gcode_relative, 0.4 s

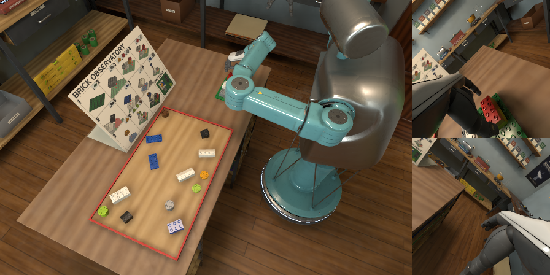R 419 -420 205, 0 0 -100, 98 -20 0, 96, tips 15 -12 123, 21 106 124, 4 106 125. L 516 -83 67, 0 1 -100, -100 3 0, 49, tips 15 -2 124, 14 -90 125, 6 -44 68. Base. Camera 309 808 888, 20 -51 -83, -93 -37 1

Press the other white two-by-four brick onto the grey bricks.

T2 G91 G1 X-0.3 Y0.4 Z21.7 A0.0 B0.0 C0.0 S47.7
T2 M100 (thumb) 0.0 -1.1 0.0
T2 M100 (middle) 0.0 -0.7 3.8
